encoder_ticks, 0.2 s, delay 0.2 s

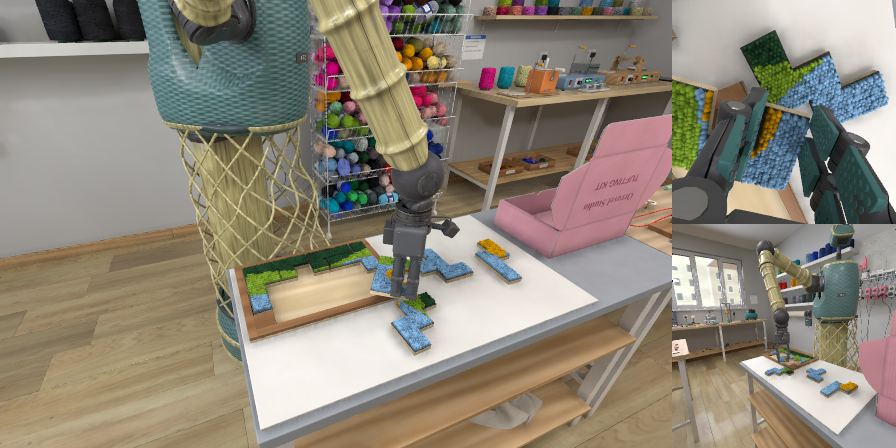R joints 118 37 11 105 109 28 30, 664 -404 88, 1 0 -100, 18 -98 0, 38. Torso joints 761. Camera 774 -937 537, -38 77 -51, 90 44 -1
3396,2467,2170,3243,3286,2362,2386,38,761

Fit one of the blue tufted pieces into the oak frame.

3475,2543,2043,3365,3102,2310,2224,27,761
